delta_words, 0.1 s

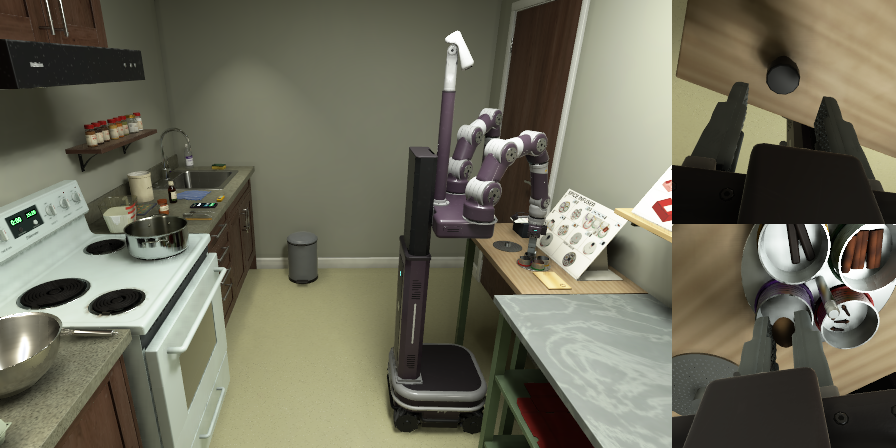R 858 751 1678, 1 100 0, -46 1 -89, 17. L 759 724 2051, 0 100 0, 25 0 -97, 54. Base. Camera 808, 0 35 94, 100 0 0

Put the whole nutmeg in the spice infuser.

R down 6 tipaway 0 close 4 L right 0 B500500500
